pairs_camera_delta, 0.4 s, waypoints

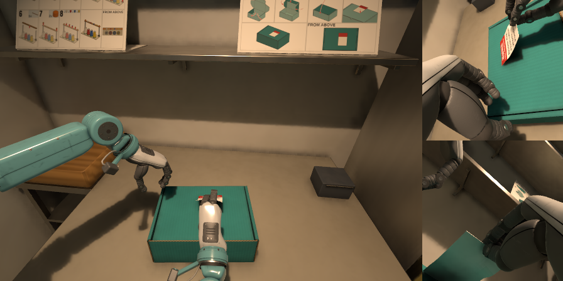R -3 169 551, 5 -16 99, 3 -99 -16, 0, tips 15 47 121, 20 54 125, 4 57 126. L -167 130 574, -13 86 50, -86 16 -49, 36, tips 15 -21 124, 21 -73 125, 4 -73 126. Base. Head 0 32. Camera 616, 0 -85 -52

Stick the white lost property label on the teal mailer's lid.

R: position x=+0 y=+40 z=+3 rotation rx=-0.1 ry=+0.0 rz=-0.1 grip=+1 thumb thumb_x=+4 thumb_y=+22 thumb_z=-12 index index_x=+0 index_y=-21 index_z=-10 middle middle_x=+1 middle_y=-9 middle_z=-4 | L: position x=+65 y=+2 z=+19 rotation rx=-1.6 ry=+8.7 rz=+10.6 grip=-1 thumb thumb_x=+0 thumb_y=+0 thumb_z=+0 index index_x=+0 index_y=+1 index_z=+0 middle middle_x=+0 middle_y=+0 middle_z=+0 | base forward=+0 left=+0 turn_left=+0.0 | head pan=-0.1 tilt=+0.0
